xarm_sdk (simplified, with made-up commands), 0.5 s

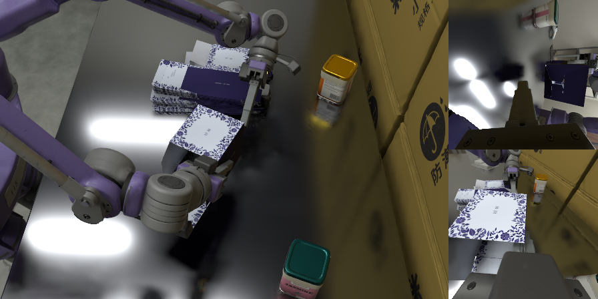R 488 -154 150, 45 69 -57, 84 -55 0, 1. L 551 18 78, -34 -80 -50, -19 -46 87, 0. Camera 423 -690 877, 7 62 -78, 100 -10 2
right.set_servo_cartesian([488.0, -154.4, 149.7, -179.6, -55.2, 56.5])
right.set_gripper_position(14)
left.set_servo_cartesian([551.1, 17.6, 77.7, 120.0, 0.2, -23.2])
left.set_gripper_position(0)

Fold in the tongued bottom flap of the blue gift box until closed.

right.set_servo_cartesian([488.1, -154.4, 149.8, -179.6, -55.2, 56.4])
right.set_gripper_position(0)
left.set_servo_cartesian([523.3, -23.6, 116.9, 120.0, 0.2, -23.3])
left.set_gripper_position(2)
